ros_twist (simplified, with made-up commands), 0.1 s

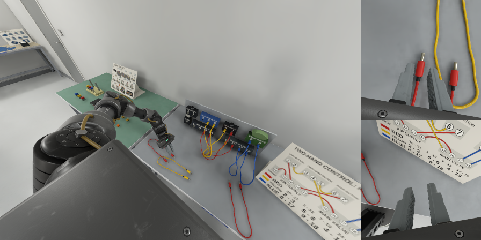R 517 -380 343, 22 11 -97, 48 -88 1, 20. L 406 374 44, -5 -50 -87, -100 9 0, 20. Base. Head 39 46. Camera 112 51 809, 54 44 -72, 63 -78 0

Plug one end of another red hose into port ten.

right_twist: {linear: {x: 0.000, y: 0.000, z: 0.000}, angular: {x: 0.00, y: 0.00, z: 0.00}}
right_gripper: {position: 0.020}
left_twist: {linear: {x: -0.003, y: -0.007, z: -0.070}, angular: {x: 0.00, y: 0.00, z: 0.00}}
left_gripper: {position: 0.020}
cmd_vel: {linear: {x: 0.000, y: 0.000}, angular: {z: 0.00}}
head: {pan: 0.00, tilt: 0.00}
